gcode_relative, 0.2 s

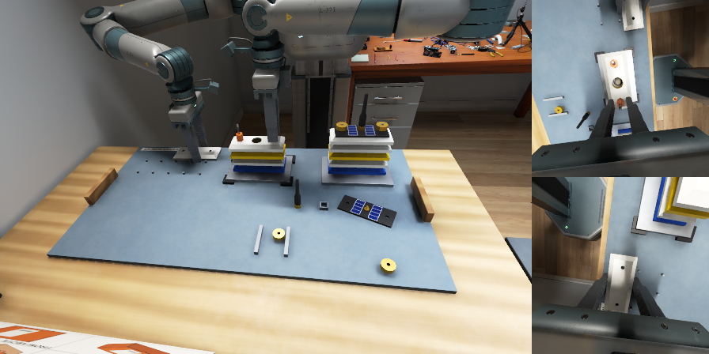R 404 -359 883, 0 0 -100, 100 1 0, 57. L 471 -116 990, 0 0 -100, -100 0 0, 28. Base. Camera 1049 -15 1344, -75 -17 -64, -15 98 -9

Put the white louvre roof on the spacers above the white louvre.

T1 G91 G1 X0.3 Y1.1 Z14.2 A0.0 B0.0 C0.0 S46.7
T2 G91 G1 X0.2 Y0.9 Z27.9
